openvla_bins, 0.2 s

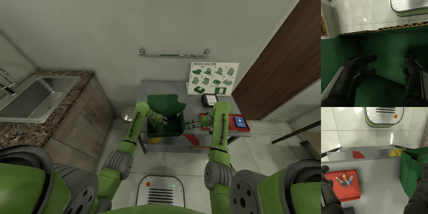R 270 150 741, -17 57 80, -98 -14 -11, 126, tips 18 -99 128, 18 103 128, -18 101 130, -18 -101 129. L 31 136 800, 56 51 65, -83 30 47, 59, tips 20 74 146, 18 -2 141, -18 -3 141, -18 79 145. Base. Camera 1573, 0 -61 -79

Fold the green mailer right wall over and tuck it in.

121 126 124 128 128 128 255 128 134 133 128 122 132 128 121 132 128 135 132 128 128 128 128 128 128 94 128 128 128 128 134 123 128 135 123 128 128 128 128 128 128
